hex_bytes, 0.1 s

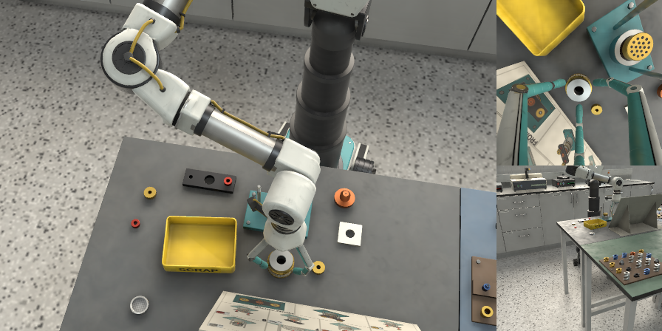R 62 1238 457, 0 100 0, 94 0 34, 64, tips 0 -39 199, 33 19 200, -33 19 200. Base. Camera 2065, -1 87 49, 100 1 0

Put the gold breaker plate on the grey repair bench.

83A81573B800800800AF6800816800800800800800800800800800800
